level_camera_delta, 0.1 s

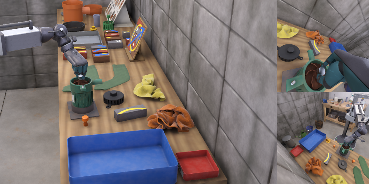R -268 803 1708, -1 100 -1, 83 1 -55, 2, tips 16 31 122, 16 64 122, 7 33 78, -9 29 70, -16 30 60. Base. Camera 990, 1 46 89, 100 -1 0

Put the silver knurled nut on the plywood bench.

R499500499501444500498t501518493i503483495m500499496r500499496l500500499 B500500500
